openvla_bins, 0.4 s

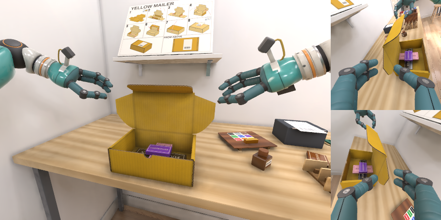R 163 -43 367, -69 29 67, 43 -58 69, 34, tips 0 -26 145, 12 25 147, -12 25 146. L -198 -62 440, 86 37 34, 4 63 -78, 34, tips 0 26 145, 12 -25 146, -12 -25 146. Base. Head 13 15. Camera 1068, 0 -97 -25

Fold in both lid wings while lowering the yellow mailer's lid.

140 143 147 62 162 162 69 128 128 128 128 128 128 128 128 128 122 144 144 58 79 119 69 128 128 128 128 128 128 128 128 128 128 128 128 128 128
